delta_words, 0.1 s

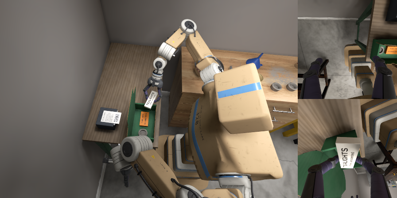R 43 863 484, -17 86 -48, 91 -5 -42, 37, tips 0 -27 146, 0 26 146. L -66 771 85, 0 100 0, 3 0 100, 126, tips 0 75 146, 0 -74 147. Base. Camera 1856, 3 87 49, 100 -3 0

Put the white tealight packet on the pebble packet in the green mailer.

R left 16 up 10 near 45 tipnear 1 ccw 7 tipleft 1 close 15t500508498i500487497 L right 0 tipaway 0 B500500500
